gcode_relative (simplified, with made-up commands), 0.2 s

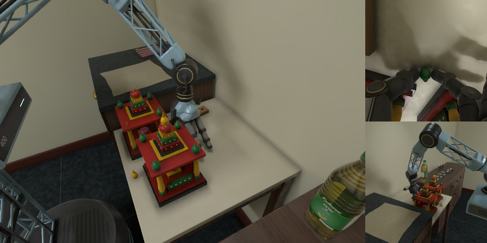R 683 -2 785, -16 -11 -98, 43 -90 3, 19, tips 0 -24 176, 30 115 165, 0 19 177, -30 119 162. Base. Camera 504 -579 1364, 24 74 -63, 93 -36 -7

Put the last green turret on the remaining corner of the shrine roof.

G91 G1 X-0.3 Y0.1 Z15.8 A0.0 B0.0 C0.0 S4.1
M100 (thumb) 0.0 1.8 -0.5
M100 (index) 0.0 -3.7 2.2
M100 (ring) 0.0 -5.5 3.8
